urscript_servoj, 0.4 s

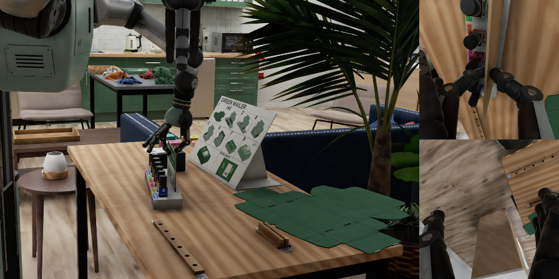R joints 165 55 -134 131 -84 42 62, 365 -303 499, 0 0 -100, 0 100 0, 126, tips 0 -75 145, 23 74 147, 0 74 147, -23 74 147. L joints 95 75 -123 115 -71 -3 -44, 341 408 144, -17 -3 -98, 98 14 -17, 1, tips 0 9 144, 23 -89 140, 0 -9 146, -23 -77 145. Torso joints 850. Base. Camera 366 -1249 566, 6 97 -22, 100 -5 3
servoj([2.8736, 0.9548, -2.3386, 2.2867, -1.4676, 0.7355, 1.0893]) # right
rq_move(0) # right
set_thumb([0.000, -0.075, 0.145]) # right
set_index([0.023, 0.074, 0.147]) # right
set_middle([0.000, 0.074, 0.147]) # right
set_ring([-0.023, 0.074, 0.147]) # right
servoj([1.6554, 1.3039, -2.1388, 2.0004, -1.2339, -0.0513, -0.7697]) # left
rq_move(253) # left
set_thumb([0.000, 0.009, 0.144]) # left
set_index([0.023, -0.089, 0.140]) # left
set_middle([0.000, -0.009, 0.146]) # left
set_ring([-0.023, -0.077, 0.145]) # left
set_torso([0.850])
set_base([0.000, 0.000, 0.0000])

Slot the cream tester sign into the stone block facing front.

servoj([1.6666, 1.3121, -2.1302, 2.0112, -1.2522, -0.0439, -0.7573]) # left
rq_move(214) # left
set_thumb([0.000, 0.021, 0.145]) # left
set_index([0.023, -0.097, 0.134]) # left
set_middle([0.000, -0.020, 0.146]) # left
set_ring([-0.023, -0.091, 0.137]) # left
set_base([0.000, 0.000, 0.0001])
